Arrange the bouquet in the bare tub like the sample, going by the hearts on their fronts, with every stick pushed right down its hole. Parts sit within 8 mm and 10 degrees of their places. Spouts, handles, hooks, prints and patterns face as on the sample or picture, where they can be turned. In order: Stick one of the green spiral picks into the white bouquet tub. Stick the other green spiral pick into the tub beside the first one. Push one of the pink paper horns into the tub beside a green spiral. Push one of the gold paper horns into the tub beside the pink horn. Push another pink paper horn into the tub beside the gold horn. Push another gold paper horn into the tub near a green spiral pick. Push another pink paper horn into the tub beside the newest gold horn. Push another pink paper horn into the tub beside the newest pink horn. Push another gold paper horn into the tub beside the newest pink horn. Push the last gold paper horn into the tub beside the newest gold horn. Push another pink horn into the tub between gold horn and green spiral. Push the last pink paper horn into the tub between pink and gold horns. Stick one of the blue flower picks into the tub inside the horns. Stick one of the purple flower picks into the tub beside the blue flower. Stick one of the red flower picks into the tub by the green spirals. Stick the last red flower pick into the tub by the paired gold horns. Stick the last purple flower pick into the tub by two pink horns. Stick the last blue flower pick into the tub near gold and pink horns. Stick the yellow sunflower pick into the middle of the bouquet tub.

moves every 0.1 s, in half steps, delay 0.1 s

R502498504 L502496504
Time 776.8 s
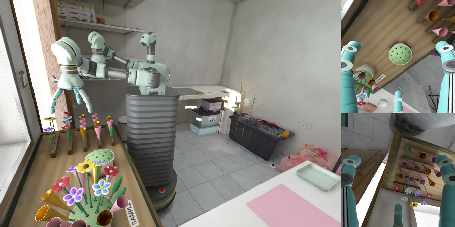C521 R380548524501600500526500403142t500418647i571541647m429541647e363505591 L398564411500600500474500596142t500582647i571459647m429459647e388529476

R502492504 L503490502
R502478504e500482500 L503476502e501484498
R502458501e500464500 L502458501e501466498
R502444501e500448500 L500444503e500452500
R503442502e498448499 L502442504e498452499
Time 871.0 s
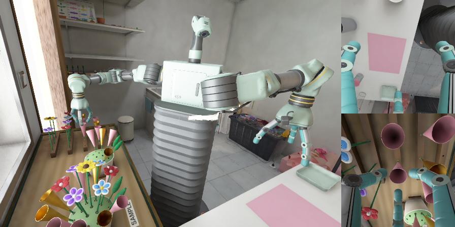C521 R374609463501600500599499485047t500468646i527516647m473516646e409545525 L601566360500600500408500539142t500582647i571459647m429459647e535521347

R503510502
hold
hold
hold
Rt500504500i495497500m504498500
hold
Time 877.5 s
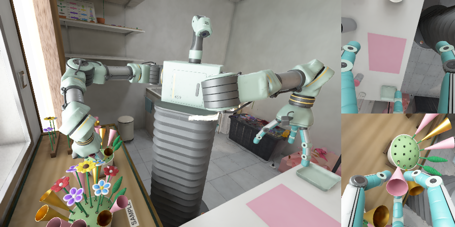C521 R429600379484582555583480553027t500477646i517510646m481511646e413525406 L601566360500600500408500539142t500582647i571459647m429459647e535520347

Ri499499500
Rt500501500
R502498504t500500499
Rt500499500i501500500m499500500
R500496500t500498500i502501500m498501500
R499490494t500496500i503502500m497502500
R502480487500502500500t500495500i505503500m496502500
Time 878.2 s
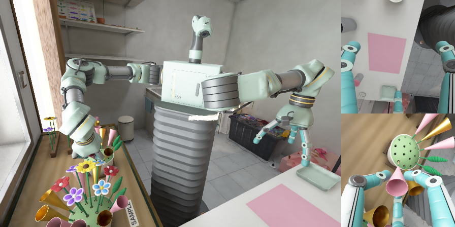C521 R429600378484582555583480553031t500475646i519511646m479512646e413524406 L601566360500600500408500539142t500582647i571459647m429459647e535520347

R504470481500502497500i506504500m496502500
R506462477501504496500i505503500m497502500
R505462479501504496500
R505472486
Rt500499500
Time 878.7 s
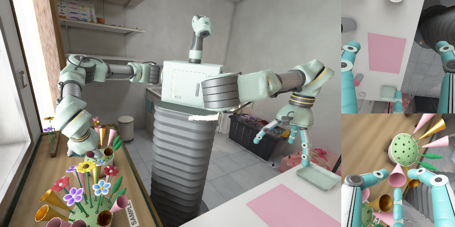C521 R429594374487582556584478551041t500471646i525515647m475514646e415520404 L601566360500600500408500539142t500582647i571459647m429459647e535520347

hold
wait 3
R503500500t500507500i493496500m506496500
R505502496t500511500i490494500m509495500
Rt500511500i490494500m510495500
R503502500t500501500i497498499m502499499
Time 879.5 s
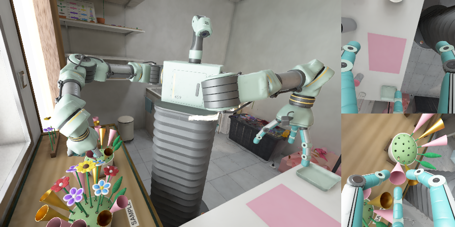C521 R430594373488582556584478550027t500479646i518511647m481511646e416521403 L601566360500600500408500539142t500582647i571459647m429459647e535520347

R502500504t500502499i496498498m504498498
R501502506t500499500i499499500m500500501
R498510513t500503500i497498500m503498500
R496520522t500502500i498498500
R492530531i498499499
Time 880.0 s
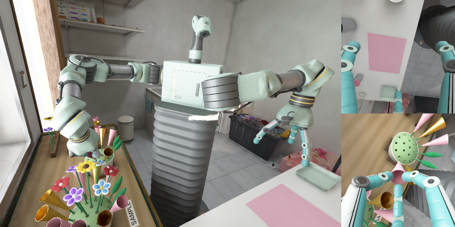C521 R430595374487582556583478551018t500482646i514508646m486508646e415522404 L601566360500600500408500539142t500582647i571459647m429459647e535520347

R490536537500500500500t500502499i498499499
R490536537
R494530533t500499501
R495520524
R498508513m499500501
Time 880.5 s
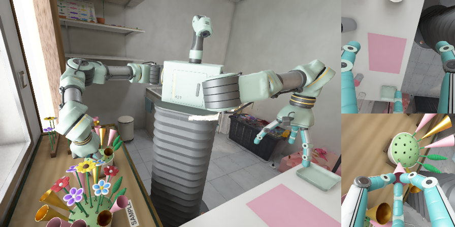C521 R429601378487582555583479551010t500487643i510506644m488507644e412525407 L602567360500600500408500539142t500582647i571459647m429459647e535520347

R501488498
R504472488
R503470485
R504478491t500500501
hold
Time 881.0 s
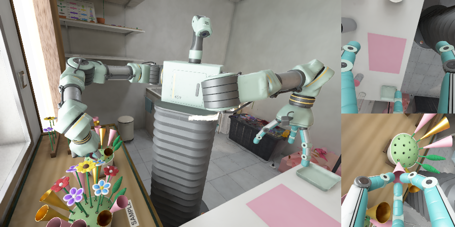C521 R429598377487582556583478551012t500484645i511506645m488507645e413523406 L601566360500600500408500539142t500582647i571459647m429459647e535520347

Rt500499501i502501502
R502496501t500501500i499500501m502499500
R499494502t500499500i503501501m498501501
R489484509496504499500t500495501i505503501m495503502
R474474523492508501500t500489501i511506501m489506501
R451468551487512501500t500486500i513508500m487508500
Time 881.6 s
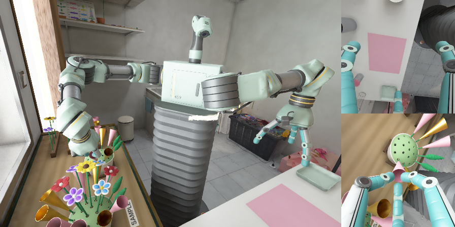C521 R428596377488583555584479550019t500481647i515508647m485509647e411521408 L601567360500600500408500539142t500582647i571459647m429459647e535520347

R434468578486514502500i511506500
R422472602484516501500m494504500
R421476610484516501500t500498500
R423480614484516501500
R427482615486516502500
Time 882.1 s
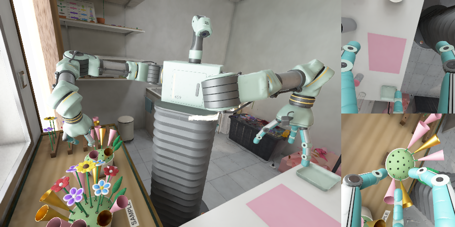C521 R413591395493588546589485543046t500469646i527515647m474516646e395517435 L601566360500600500408500539142t500582647i571459647m429459647e535520347

R431486616486516502500
R433488617484516501500
R435492618484518501500
R434494620484518501500
R435498621483518503500
